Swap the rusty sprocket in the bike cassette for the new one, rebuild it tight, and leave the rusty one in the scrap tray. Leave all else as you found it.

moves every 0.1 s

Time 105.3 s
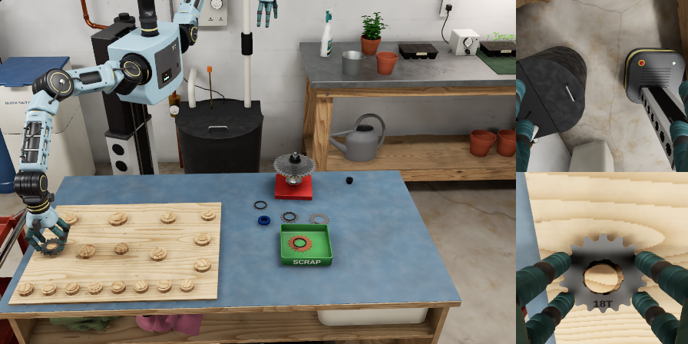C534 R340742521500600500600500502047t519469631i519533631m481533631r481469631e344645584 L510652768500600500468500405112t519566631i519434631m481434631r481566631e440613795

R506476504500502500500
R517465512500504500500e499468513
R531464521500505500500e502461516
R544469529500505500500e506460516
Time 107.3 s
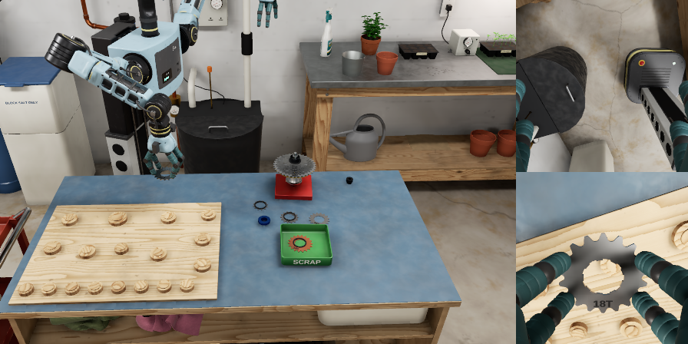C534 R425709570499600499596501470047t519469631i519533631m481533631r481469631e357620589 L510652768500600500468500405112t519566631i519434631m481434631r481566631e440613795

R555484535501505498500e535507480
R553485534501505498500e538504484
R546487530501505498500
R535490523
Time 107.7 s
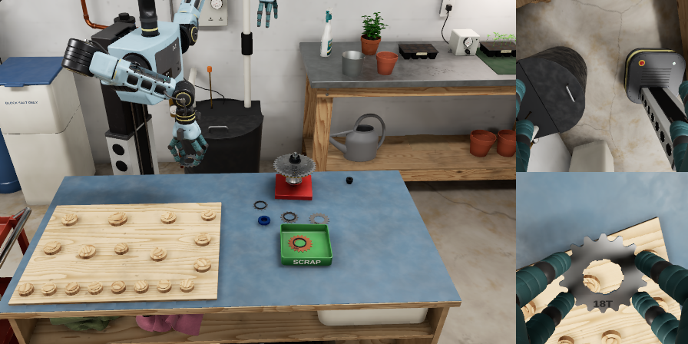C534 R442704581499600499594501465047t519469631i519533631m481533631r481469631e370622583 L510652768500600500468500405112t519566631i519434631m481434631r481566631e440613795

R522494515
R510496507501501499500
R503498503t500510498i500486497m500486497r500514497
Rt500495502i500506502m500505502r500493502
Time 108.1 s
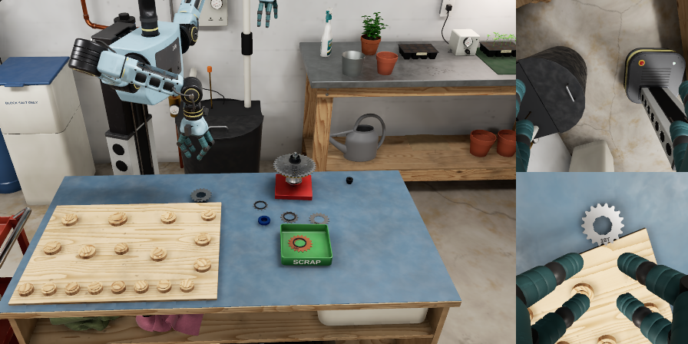C534 R446703583499600500593501464023t519479629i519519629m481519629r481483629e375621582 L510652769500600500468500405112t519566631i519434631m481434631r481566631e440613795

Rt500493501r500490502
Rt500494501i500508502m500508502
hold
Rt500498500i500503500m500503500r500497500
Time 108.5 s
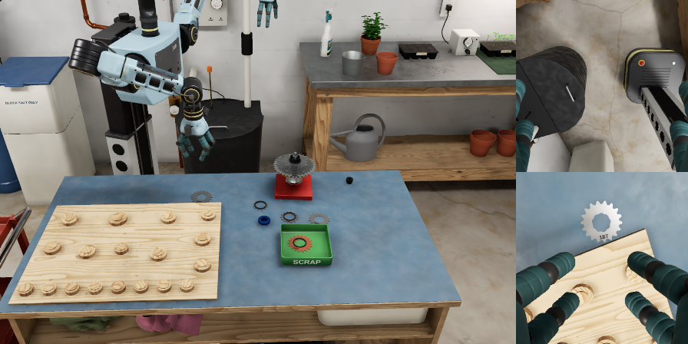C534 R447703584500600500593500464039t519472631i519527631m481527631r481473631e375622582 L510652769500600500468500405112t519566631i519434631m481434631r481566631e440613795

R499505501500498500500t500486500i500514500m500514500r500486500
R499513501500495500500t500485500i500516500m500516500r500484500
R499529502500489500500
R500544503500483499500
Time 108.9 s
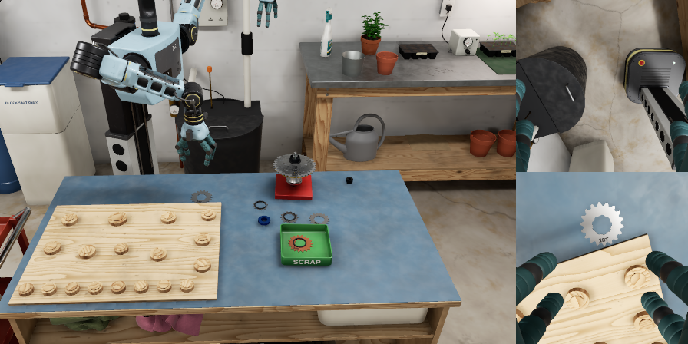C534 R447709584499600500596501471068t519458631i519542631m481542631r481458631e376623581 L510652769500600500468500405112t519566631i519434631m481434631r481566631e440613795

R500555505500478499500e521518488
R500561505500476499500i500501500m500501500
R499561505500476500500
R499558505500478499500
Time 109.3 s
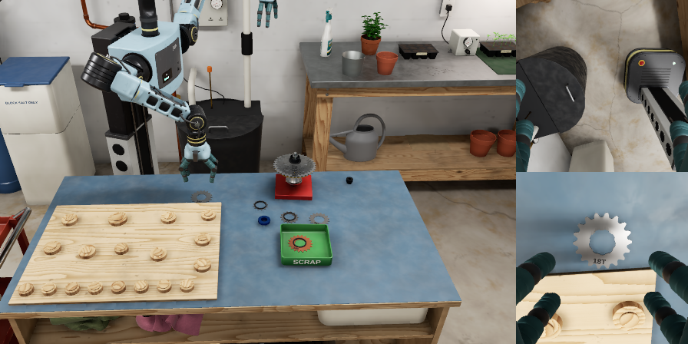C534 R447730585499600500600501498070t519457631i519543631m481543631r481457631e384630576 L510652769500600500468500405112t519566631i519434631m481434631r481566631e440613795

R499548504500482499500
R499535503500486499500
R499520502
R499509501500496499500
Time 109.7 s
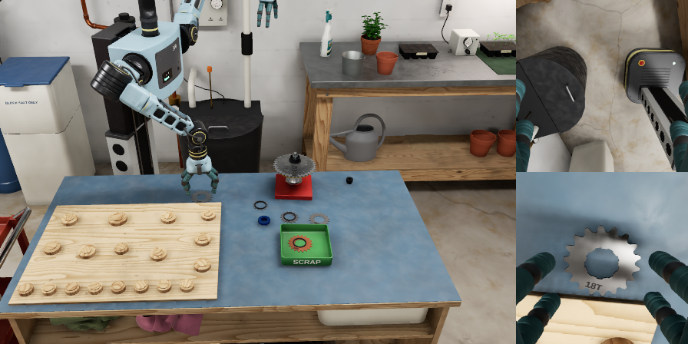C534 R447742586500600500599500513070t519457631i519543631m481543631r481457631e391636574 L510652768500600500468500405112t519566631i519434631m481434631r481566631e440613795

R499503501
hold
hold
R499507500t500503500i500498500m500498500r500503500
R499515500t500505500i500495500m500495500r500506500
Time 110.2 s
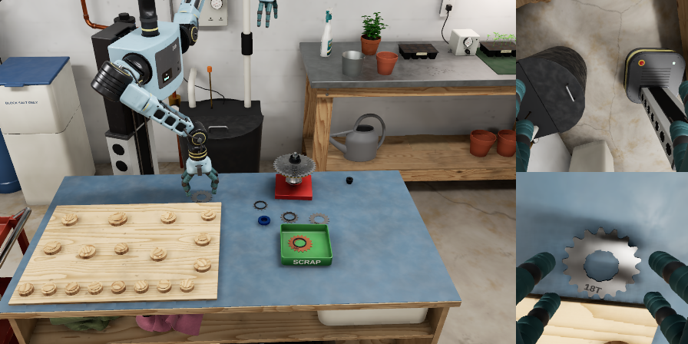C534 R447742586500600500599500514069t519458631i519543631m481543631r481457631e391636574 L510652769500600500468500405112t519566631i519434631m481434631r481566631e440613795

R499517500t500505500
R499513500t500505500i500495500m500495500r500506500
R499507500t500505500i500495500m500495500r500505500
Rt500505500i500495500m500495500r500505500
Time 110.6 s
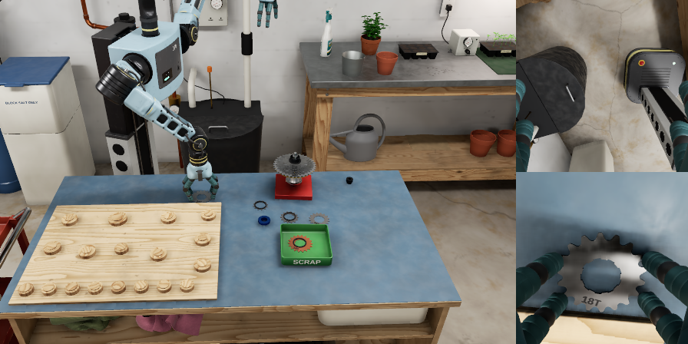C534 R447747586500600500599500514057t519464631i519537631m481537631r481464631e394638574 L510652769500600500468500405112t519566631i519434631m481434631r481566631e440613795

Rt500505500i500495500m500495500r500505500
R499500500t500505500i500495500m500495500r500505500
Rt500505500i500495500m500495500r500505500
Rt500499500i500495500m500495500r500505500
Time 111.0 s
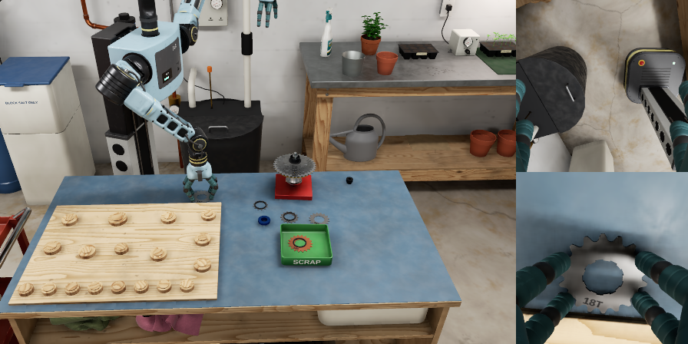C534 R447748586500600500599500514047t519469631i519533631m481533631r481468631e394638574 L510652769500600500468500405112t519566631i519434631m481434631r481566631e440613795

Rt500502500i500497500m500497500r500502500
Rt500505499i500492499m500492499r500508499
Rt500509498i500487497m500487497r500513497
Rt500510498i500485497m500485497r500515497
R499495500
R499486500500501500500e496490503
R499469500500503500500e486484504
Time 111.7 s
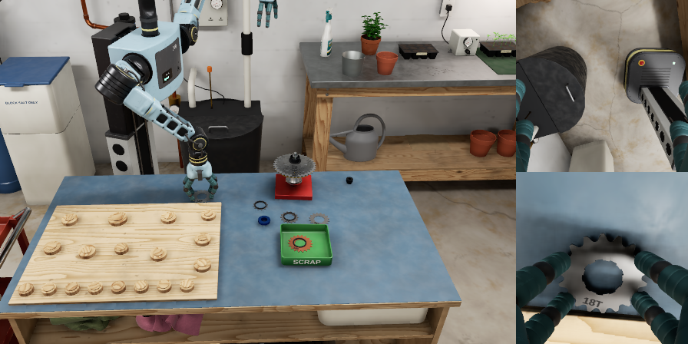C534 R447746586500600500599500514047t519469631i519532631m481533631r481468631e394638574 L510652768500600500468500405112t519566631i519434631m481434631r481566631e440613795

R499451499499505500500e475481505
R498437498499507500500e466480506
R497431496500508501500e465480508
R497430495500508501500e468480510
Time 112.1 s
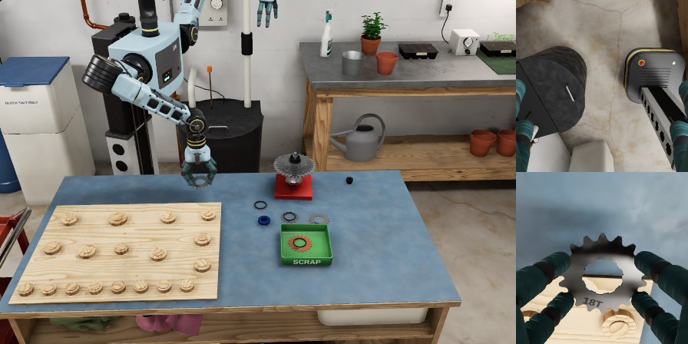C534 R447727585501600500600499507047t519469631i519532631m481533631r481468631e383631576 L510652769500600500468500405112t519566631i519434631m481434631r481566631e440613795

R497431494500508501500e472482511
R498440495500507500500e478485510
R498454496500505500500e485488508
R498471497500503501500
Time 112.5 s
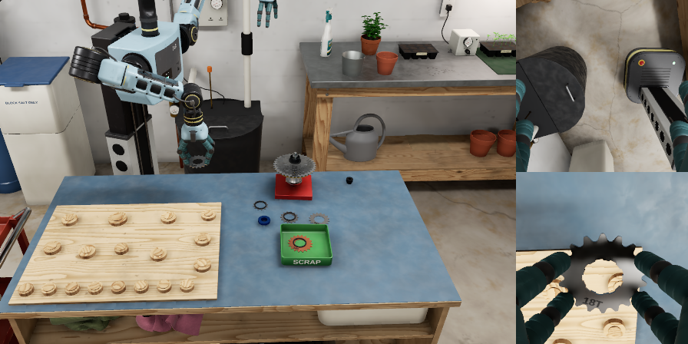C534 R447707584501600500600499499047t519469631i519532631m481533631r481468631e374625580 L510652769500600500468500405112t519566631i519434631m481434631r481566631e440613795

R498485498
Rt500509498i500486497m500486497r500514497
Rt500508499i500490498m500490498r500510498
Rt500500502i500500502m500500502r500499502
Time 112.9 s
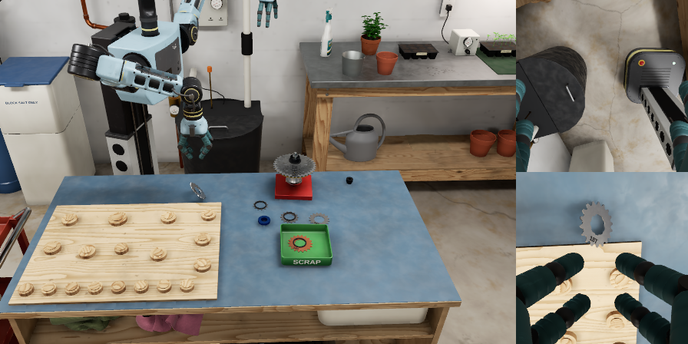C534 R446703583500600500600500497020t519480629i519516628m481517628r481484628e374624580 L510652769500600500468500405112t519566631i519434631m481434631r481566631e440612795

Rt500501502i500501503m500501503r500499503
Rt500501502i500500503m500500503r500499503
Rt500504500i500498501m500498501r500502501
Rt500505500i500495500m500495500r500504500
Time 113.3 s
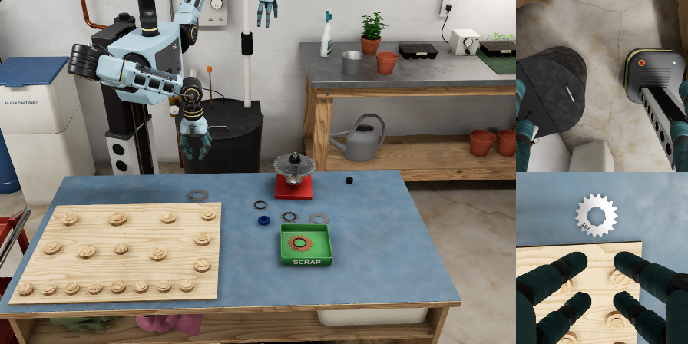C534 R446703583500600500600500497018t519482631i519516631m481517631r481484631e374624580 L510652769500600500468500405112t519566631i519434631m481434631r481566631e440612795

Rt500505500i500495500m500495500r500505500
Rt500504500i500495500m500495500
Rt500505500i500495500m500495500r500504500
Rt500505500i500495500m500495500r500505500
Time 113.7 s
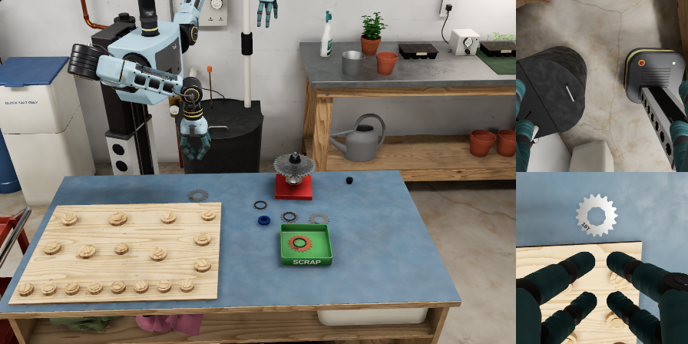C534 R446703583500600500600500497006t519488631i519511631m481511631r481488631e374624580 L510652769500600500468500405112t519566631i519434631m481434631r481566631e440612795

Rt500505500i500495500m500495500r500505500
Rt500505500i500495500m500495500r500505500
R499503501t500488500i500513500m500512500r500488500
R498511502500501500500t500475500i500525500m500525500r500475500
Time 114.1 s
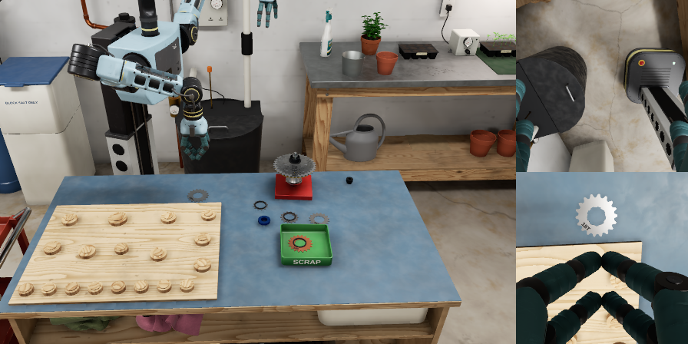C534 R446703583500600500600500497002t519490631i519509632m481509631r481491631e374624580 L510652769500600500468500405112t519566631i519434631m481434631r481566631e440612795

R497524504500503499500t500466500i500534500m500535500r500466500
R496540506500504499500i500526499
R495552508500506499500m500515499
R495559509500506500500e524512492
